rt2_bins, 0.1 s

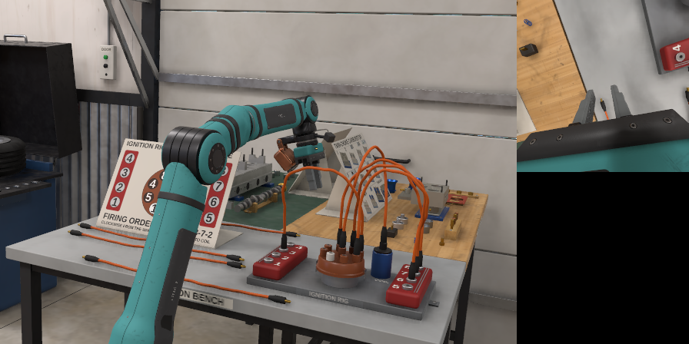R 837 -78 181, -1 -28 -96, -100 3 0, 30. Base. Camera -795 -722 539, 87 45 -18, 46 -88 5

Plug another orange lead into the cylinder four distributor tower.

0 132 143 115 125 128 132 186 128 128 128
